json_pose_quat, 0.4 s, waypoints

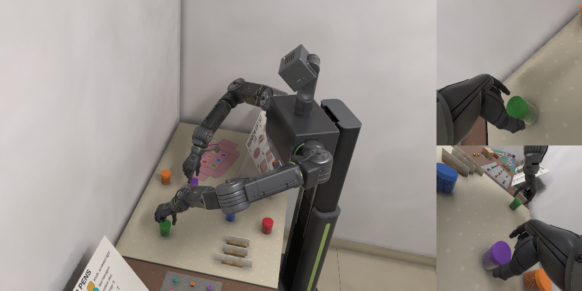R 394 -232 73, 2 3 -100, 64 77 4, 44, tips 13 1 105, 13 80 106, 5 37 62, -8 34 55, -18 33 50. L 552 2 72, 3 -1 -100, -91 41 -3, 38, tips 13 -4 105, 13 -73 106, 5 -37 62, -8 -34 55, -18 -33 50. Base. Camera 697 1204 1335, -22 -78 -59, -97 23 6
{"right": {"position": [0.394, -0.232, 0.073], "rotation": [0.006, 0.340, 0.940, 0.019], "gripper": 0.044, "thumb": [0.013, 0.001, 0.105], "index": [0.013, 0.080, 0.106], "middle": [0.005, 0.037, 0.062], "ring": [-0.008, 0.034, 0.055], "little": [-0.018, 0.033, 0.050]}, "left": {"position": [0.552, 0.002, 0.072], "rotation": [0.008, -0.542, 0.840, -0.014], "gripper": 0.038, "thumb": [0.013, -0.004, 0.105], "index": [0.013, -0.073, 0.106], "middle": [0.005, -0.037, 0.062], "ring": [-0.008, -0.034, 0.055], "little": [-0.018, -0.033, 0.050]}, "base": [0.000, 0.000, 0.000]}

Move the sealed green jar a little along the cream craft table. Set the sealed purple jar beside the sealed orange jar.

{"right": {"position": [0.395, -0.233, 0.052], "rotation": [0.006, 0.340, 0.940, 0.018], "gripper": 0.027, "thumb": [0.013, 0.014, 0.104], "index": [0.013, 0.067, 0.106], "ring": [-0.008, 0.033, 0.056], "little": [-0.017, 0.032, 0.050]}, "left": {"position": [0.551, 0.003, 0.050], "rotation": [0.008, -0.543, 0.840, -0.014], "gripper": 0.035, "thumb": [0.013, -0.006, 0.104], "index": [0.013, -0.069, 0.105], "ring": [-0.008, -0.033, 0.055]}}
